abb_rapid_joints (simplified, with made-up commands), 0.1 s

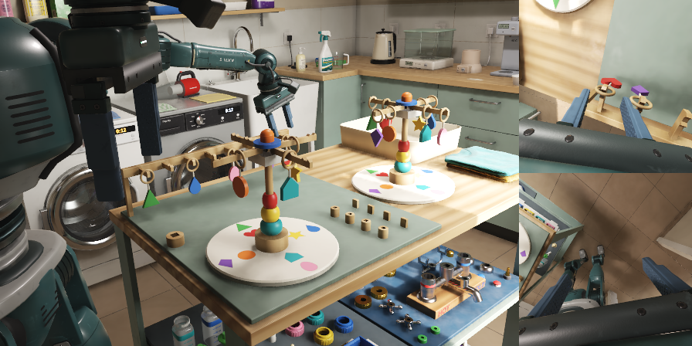R joints 123 66 -92 120 -63 107 -122, 339 -271 1237, 0 0 -100, 0 -100 0, 110. L joints 85 77 -96 55 -91 65 -71, 453 693 1014, 22 18 -96, -74 -61 -29, 48. Torso joints 495. Base. Camera 489 -680 1372, -8 94 -34, 100 6 -5
T_ROB_R: MoveAbsJ [123.2,65.6,-92.4,119.8,-63.5,106.8,-122.0], v10, fine, tool0;
T_ROB_R: g_MoveTo 110.0;
T_ROB_L: MoveAbsJ [85.2,76.9,-95.9,55.5,-90.5,65.0,-70.5], v10, fine, tool0;
T_ROB_L: g_MoveTo 48.4;
Set_torso [495.1];
Set_base [0.0,0.0,0.0];

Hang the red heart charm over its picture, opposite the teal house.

T_ROB_L: MoveAbsJ [81.8,74.4,-96.1,51.1,-88.0,61.7,-72.5], v200, fine, tool0;
Set_base [0.1,-0.1,0.0];
